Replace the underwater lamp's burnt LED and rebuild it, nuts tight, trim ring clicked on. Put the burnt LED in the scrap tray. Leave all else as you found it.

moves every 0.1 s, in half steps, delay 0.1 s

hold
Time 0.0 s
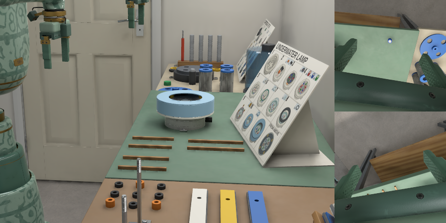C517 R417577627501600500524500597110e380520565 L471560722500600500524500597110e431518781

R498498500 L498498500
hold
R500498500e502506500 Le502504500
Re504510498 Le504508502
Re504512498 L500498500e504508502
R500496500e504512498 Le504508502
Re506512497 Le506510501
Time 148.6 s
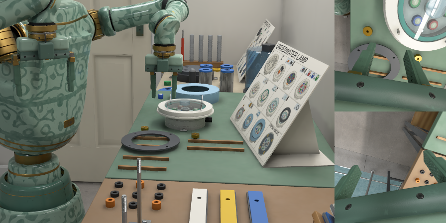C517 R429577539500600500591500542110e366550518 L502603627500600499600500491050e508541703

L565524573
L546540551
L525544527
L509536509
L500520502
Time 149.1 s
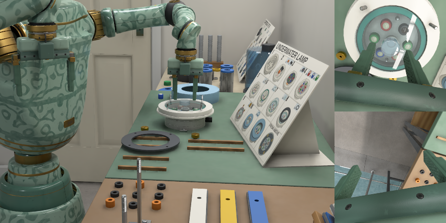C517 R429577539500600500591500542110e366550518 L515611641500600499600500490050e508548714

hold
hold
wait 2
L498500500500500500470
hold
hold
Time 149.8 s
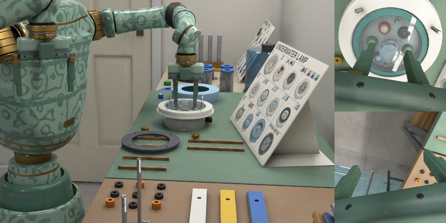C517 R429577539500600500591500542110e366550518 L515613641500600500600500491034e508548714

hold
L500492500
L500478500
L500466500
L498462500
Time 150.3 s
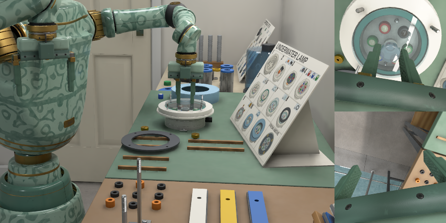C517 R429577539500600500591500542110e366550518 L515610641500600500600500491032e508546714

L508460513
L522458536
L539464562
L554482583
L563494596
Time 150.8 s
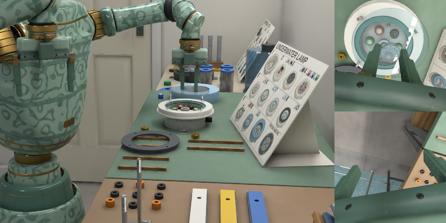C517 R429577539500600500591500542110e366550518 L521601650500600500600500491032e506543724

L565498599
L563508596
L558524590
L546554571
L531586545
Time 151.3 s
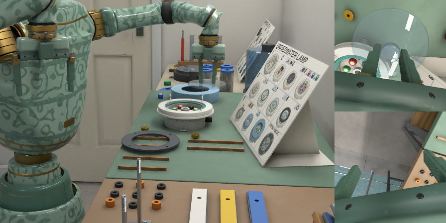C517 R429577539500600500591500542110e366550518 L538604675500600500600500491032e501550739

L515598523
L505590509
L500568502
L498546498
L498524498
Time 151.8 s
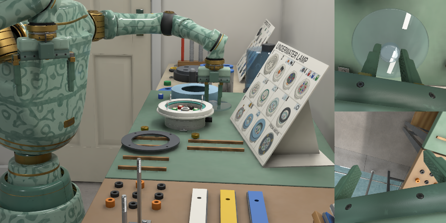C517 R429577539500600500591500542110e366550518 L541626679500600500600500491032e501560739

L498510498
hold
hold
L500504500500500500515
hold
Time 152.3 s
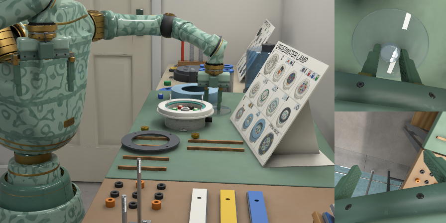C517 R429577539500600500591500542110e366550518 L541628679499600500600501491043e501560739

hold
L498502498
L498500498500500500500
L498486498
L498466498500500500477
L498434498
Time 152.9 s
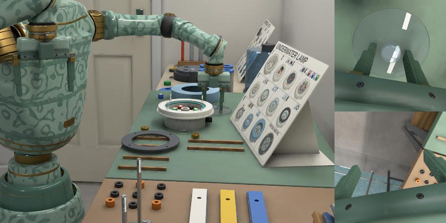C517 R429577539500600500591500542110e366550518 L541626679500600500600500491047e501559739

L493410493500502500500
L481400472500504500500e501448492
L464408448500504500500e507446475
L447442421500504502500
L437480404
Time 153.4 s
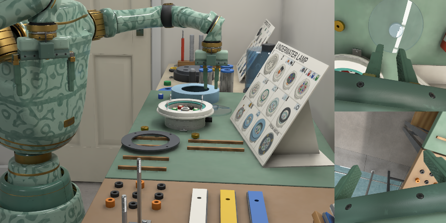C517 R429577539500600500591500542110e366550518 L537606673501600500599499489025e502549738

L434504395500504502500
L434514399
L450534427500502500500
L471550461
L488538485498502500500
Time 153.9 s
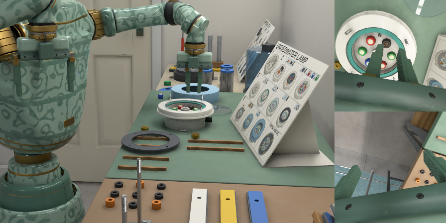C517 R429577539500600500591500542110e366550518 L521608648500600501599500486025e507548719

hold
L498500500
hold
L500502502
L502512502
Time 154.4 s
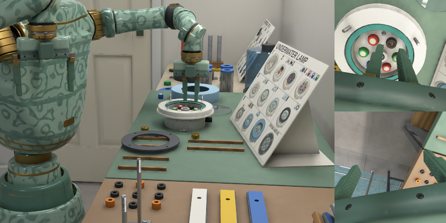C517 R429577539500600500591500542110e366550518 L520612647500600500599500485025e508550719

L502524500
L500524500
L498518500
L500514500
L500514500
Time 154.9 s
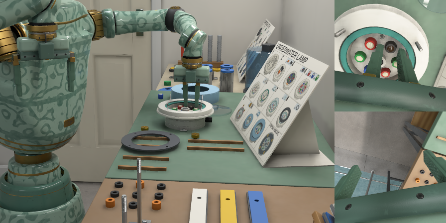C517 R429577539500600500591500542110e366550518 L520617647500600500599500485025e508553719

hold
L498502502
hold
hold
L500500500500500500484
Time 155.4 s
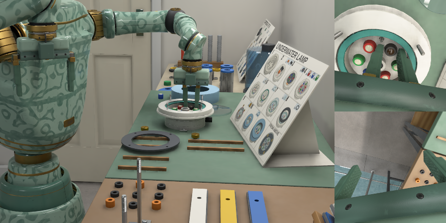C517 R429577539500600500591500542110e366550518 L520619647500600500599500485025e508554719

hold
hold
hold
L498496500
L498486500
L500476500
